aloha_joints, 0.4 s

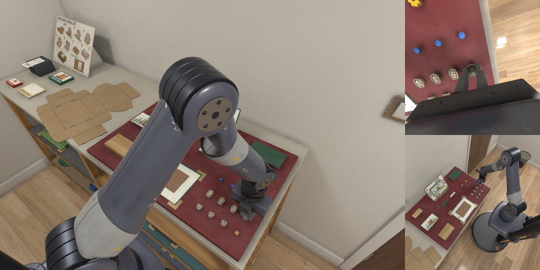R joints 24 49 96 1 34 -25, 448 -175 46, 1 0 -100, 0 -100 0, 18. Torso joints 545. Base. Camera 61 -285 764, 58 43 -69, 59 -81 -1
[0.427, 0.855, 1.677, 0.011, 0.600, -0.434, 0.16, 0.545, 0.000, 0.000, 0.000]

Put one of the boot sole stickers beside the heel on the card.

[0.251, 0.782, 1.775, 0.009, 0.576, -0.258, 0.12, 0.545, 0.000, 0.000, 0.000]
